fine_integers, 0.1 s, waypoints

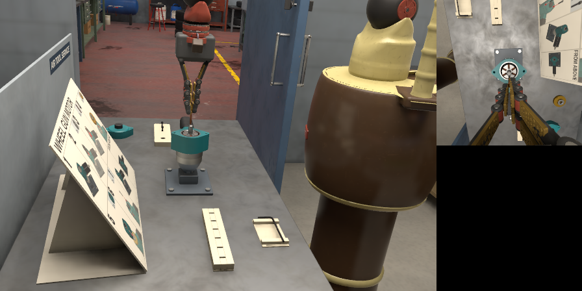R 528 204 210, 1 0 -100, 96 27 1, 2. Base. Camera 364 1201 527, 8 -92 -39, -99 -12 8
52810,20357,21024,18925,25015,71,158,0,0,0

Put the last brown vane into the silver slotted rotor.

52750,20681,20458,18882,25022,87,0,59,46,2
